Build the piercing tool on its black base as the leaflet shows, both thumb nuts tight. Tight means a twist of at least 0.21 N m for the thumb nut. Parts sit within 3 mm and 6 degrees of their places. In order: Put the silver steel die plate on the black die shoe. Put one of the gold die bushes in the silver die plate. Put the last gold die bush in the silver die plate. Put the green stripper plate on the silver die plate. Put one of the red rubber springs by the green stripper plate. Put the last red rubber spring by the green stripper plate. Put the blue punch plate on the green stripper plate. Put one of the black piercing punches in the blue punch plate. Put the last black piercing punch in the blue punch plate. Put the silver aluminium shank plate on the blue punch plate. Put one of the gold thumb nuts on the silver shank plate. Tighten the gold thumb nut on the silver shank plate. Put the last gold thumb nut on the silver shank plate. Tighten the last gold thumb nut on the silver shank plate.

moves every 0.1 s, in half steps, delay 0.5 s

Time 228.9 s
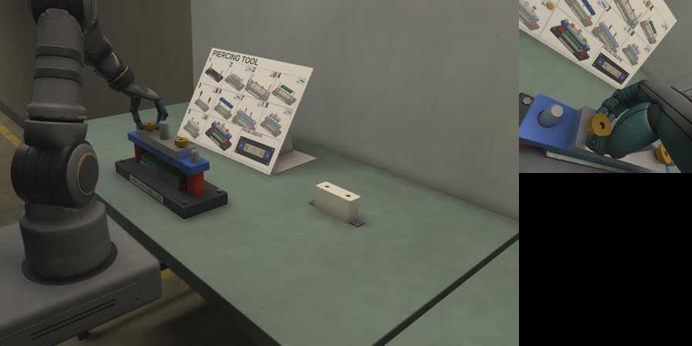C523 R433590528501600500593500536024t513523604i520560605m505559605e426513445

R504498500500508500500t503525490i499489497m500487495
R504498500500522500500t503529488i499488497m500486495
R504498500500536500500t504531486i499487496m500485493
R504498500500544500500
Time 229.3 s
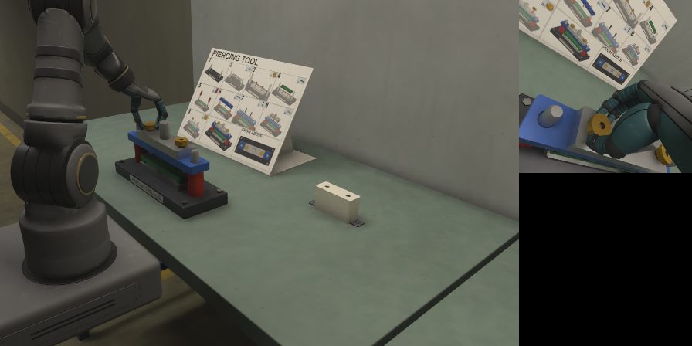C523 R433590528500600501593500536023t513524604i519559605m505558605e426513444

R504498500500546500500
R504498500500548500500
R504498500500548500500
R504498500500550500500
R506498499500550500500t509531486m499484494
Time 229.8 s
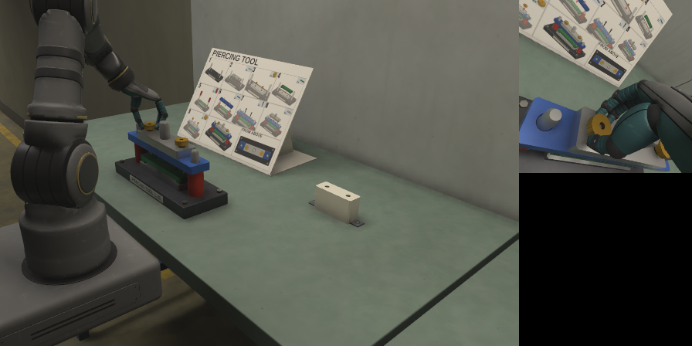C523 R433590528500600500596500528022t511524604i520558605m505558605e426514446

R504498498500550500500
R504498498500550500500
R504498498500550500500t511531486m499483493
R504498498500550500500e506530536
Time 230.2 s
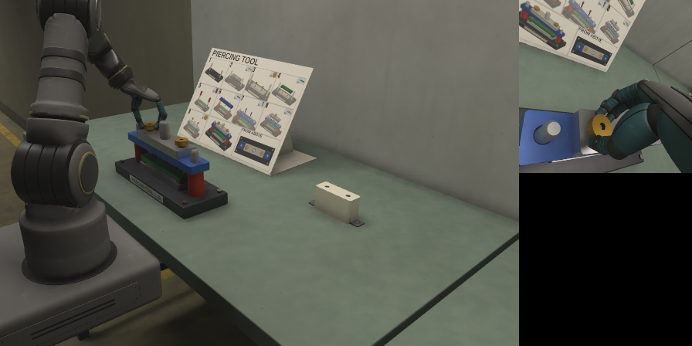C523 R433590528500600500600500503022t509524604i521558605m506558605e426517452

R504498498499548502500t513531486
R503498499499540502500
R504498498500528500500t515531485
hold
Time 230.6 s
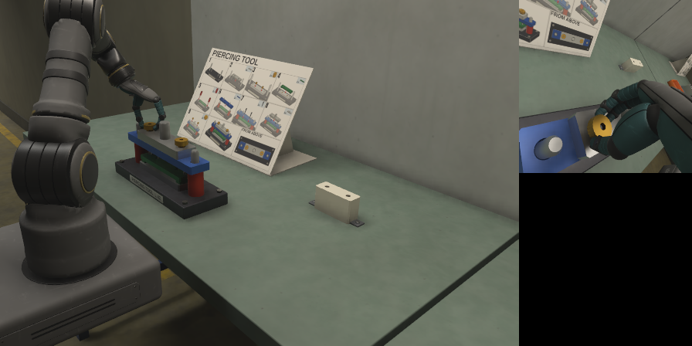C523 R433590528500600501597500476021t508524604i521557605m506559605e425521458

hold
Rt517531485i496488496m498483493
R504498500
hold
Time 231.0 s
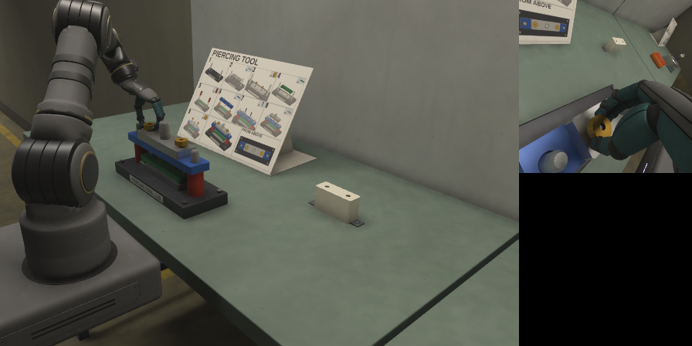C523 R434590528500600500588500452021t506524604i521557604m507559605e426526463

hold
Rt512524490i498491497m499487495
Rt504509498i499497499m500495499
Rt499500500i500501500m500501500
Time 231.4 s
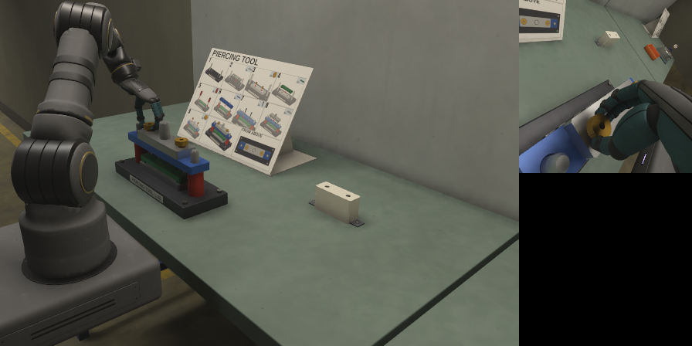C523 R433590528500600500585500447021t507525603i521557604m506558605e426527464

R503494499t499499500i500501500
R503484499t500499499i500502500m500502499
R503472499t501499499i500502500m500502499
R503460499499496502500t502494500i500506501m500506500
R502456497499488502500t503486500i500512501m500510500
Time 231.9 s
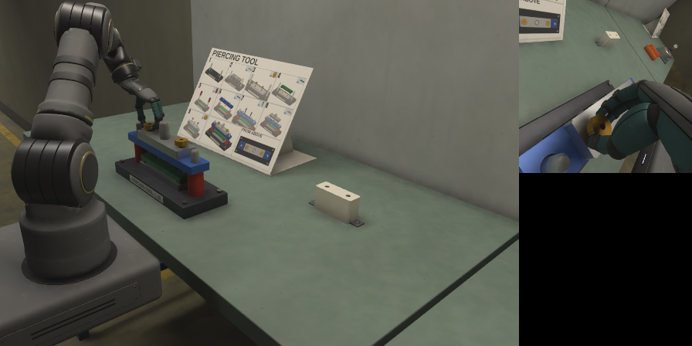C523 R433590528500600500585500447023t510523604i520558604m505559605e426527464

R503456495500476500500t503483501i500516501m500514501
R506456494500464500500t502483500i500518500m500517500
R507458493500456500500t501488500m500511500
R510460492500454500500i500505499
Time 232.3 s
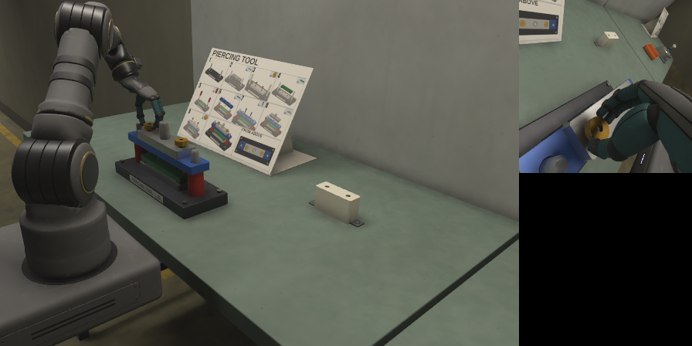C523 R434588528500600500585500447028t509520604i520560604m505561605e426527464

R509462489500454500500i500499500
R513462487500454500500i500498500
R514464485500452500500
R518464483500452500500
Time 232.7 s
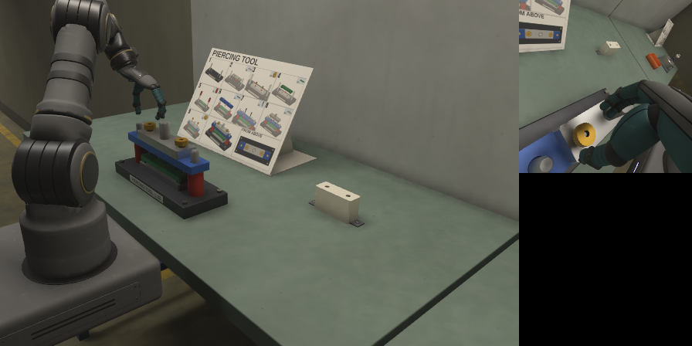C523 R434581528500600500590500456059t512505605i520577606m505575606e425523461

R519466481500452500500
R520468479500454500500
R520470479500460500500
R519472481500468500500
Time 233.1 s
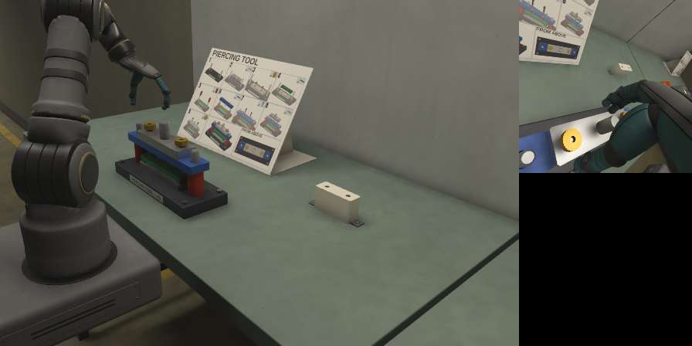C523 R435575527500600500598500480071t512498604i520581605m505581605e426518453

R516480486502480501500
hold
hold
hold
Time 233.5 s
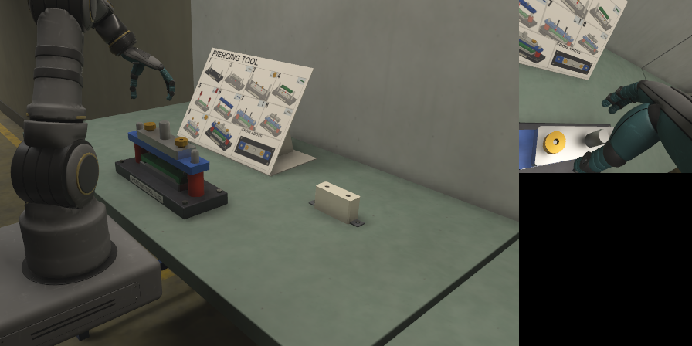C523 R438569524500600500600500507071t512497604i520581605m505581605e427513443

hold
hold
hold
hold
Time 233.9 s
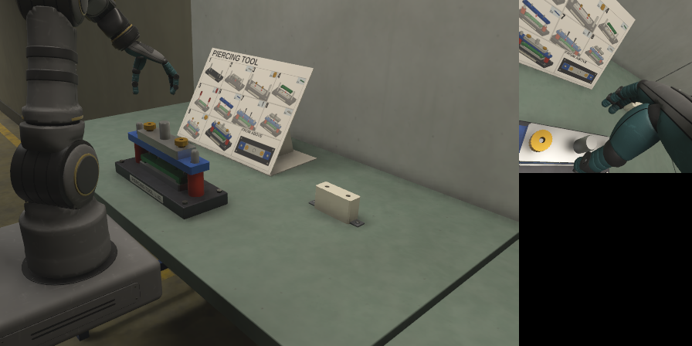C523 R440566521500600501598500522071t512497604i520581605m505581605e426510435

hold
hold
hold
hold
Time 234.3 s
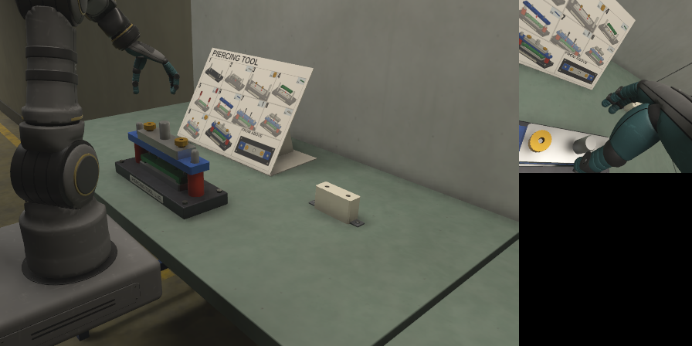C523 R440566521500600501598500522071t512497604i520581605m505581605e426510435

hold
hold
hold
hold
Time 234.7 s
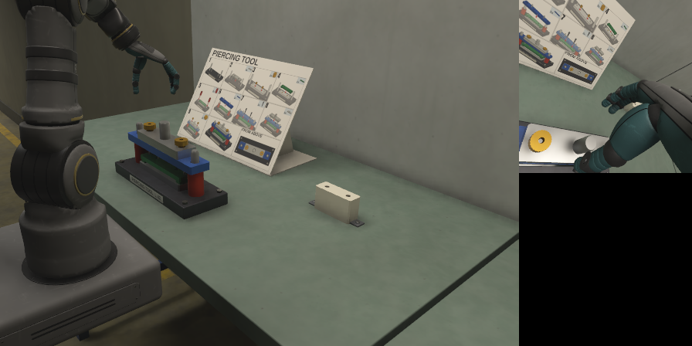C523 R440566521500600501598500522071t512497604i520581605m505581605e426510435

done
